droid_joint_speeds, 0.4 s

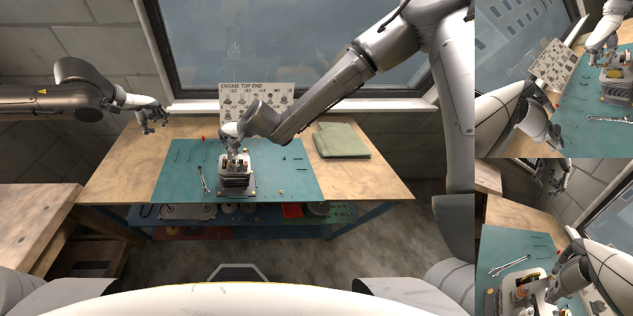R joints 113 39 -131 120 15 -27 116, 554 34 211, 3 2 -100, 71 71 4, 3, tips 17 35 122, 19 63 122, 7 47 71, -11 44 63. L joints 85 89 -89 129 77 -40 31, 580 287 297, 0 0 -100, -81 58 0, 13, tips 16 -30 123, 18 -72 124, 7 -47 80, -11 -44 71. Torso joints 824. Base. Head 0 50. Camera 132 3 668, 64 0 -77, 0 -100 0

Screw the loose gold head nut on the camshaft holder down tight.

[-0.22, 0.04, 0.14, -0.73, -0.49, 1.69, -1.05, 0.92, -0.001, -0.011, 0.001, 0.000, 0.009, 0.003, 0.000, 0.000, 0.000, 0.000, 0.000, 0.000, 0.00, 0.01, 0.00, 0.00, 0.00, 0.01, -0.01, 0.88, 0.000, 0.000, 0.000, 0.000, 0.000, 0.000, 0.000, 0.000, 0.000, 0.000, 0.000, 0.000, 0.000, 0.000, 0.000, 0.000, 0.00, 0.00]
